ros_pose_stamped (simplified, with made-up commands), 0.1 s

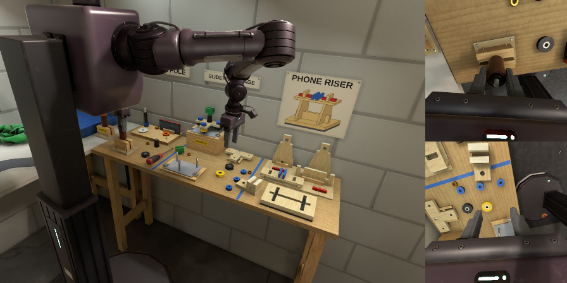R 401 -300 211, 0 0 -100, -100 5 0, 50. L 336 298 127, 0 0 -100, -13 -99 0, 32. Base. Camera -395 -716 649, 76 48 -44, 55 -83 5
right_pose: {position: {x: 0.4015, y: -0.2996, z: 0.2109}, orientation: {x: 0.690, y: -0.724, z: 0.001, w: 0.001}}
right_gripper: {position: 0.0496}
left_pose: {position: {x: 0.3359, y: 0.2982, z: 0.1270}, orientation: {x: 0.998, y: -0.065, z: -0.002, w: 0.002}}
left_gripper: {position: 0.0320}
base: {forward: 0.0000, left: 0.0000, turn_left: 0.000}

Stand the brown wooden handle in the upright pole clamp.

right_pose: {position: {x: 0.4014, y: -0.2993, z: 0.2111}, orientation: {x: 0.690, y: -0.724, z: 0.001, w: 0.001}}
left_pose: {position: {x: 0.3353, y: 0.2994, z: 0.1225}, orientation: {x: 0.998, y: -0.064, z: -0.002, w: 0.001}}
left_gripper: {position: 0.0000}
base: {forward: 0.0000, left: 0.0000, turn_left: 0.001}
